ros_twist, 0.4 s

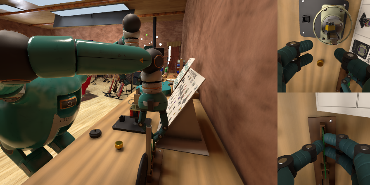R 614 -177 81, 6 0 -100, 100 -3 6, 0, tips 0 -8 145, 12 7 146, -12 7 146. L 493 -5 222, -1 0 -100, 100 1 -1, 32, tips 0 25 146, 12 -24 147, -12 -24 146. Base. Camera 657 -566 328, -22 94 -26, 97 23 -1

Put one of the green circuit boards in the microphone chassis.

right_twist: {linear: {x: 0.000, y: 0.000, z: 0.000}, angular: {x: 0.00, y: 0.00, z: 0.00}}
right_gripper: {position: 0.000}
right_thumb: {thumb_x: 0.000, thumb_y: 0.000, thumb_z: 0.000}
right_index: {index_x: 0.000, index_y: 0.000, index_z: 0.000}
right_middle: {middle_x: 0.000, middle_y: 0.000, middle_z: 0.000}
left_twist: {linear: {x: 0.033, y: 0.046, z: -0.005}, angular: {x: -0.01, y: 0.08, z: -0.04}}
left_gripper: {position: 0.038}
left_thumb: {thumb_x: 0.000, thumb_y: 0.000, thumb_z: 0.000}
left_index: {index_x: 0.000, index_y: 0.000, index_z: 0.000}
left_middle: {middle_x: 0.000, middle_y: 0.000, middle_z: 0.000}
cmd_vel: {linear: {x: 0.000, y: 0.000}, angular: {z: 0.000}}
